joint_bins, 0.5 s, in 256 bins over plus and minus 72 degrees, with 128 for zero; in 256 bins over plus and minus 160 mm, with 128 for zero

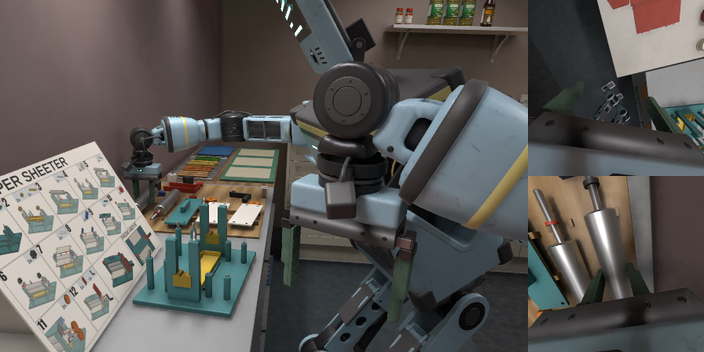R joints 112 53 -88 61 -92 85 -65, 600 -488 42, 0 0 -100, 96 -29 0, 39. L joints 150 89 -93 127 -72 112 -93, 329 417 240, 0 0 -100, 70 -71 -1, 110. Torso joints 377. Base. Camera 506 747 471, -24 -93 -27, -97 24 3

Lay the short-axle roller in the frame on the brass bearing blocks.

137 131 128 146 129 137 112 63 127 128 127 128 127 127 128 255 130 128 128 128
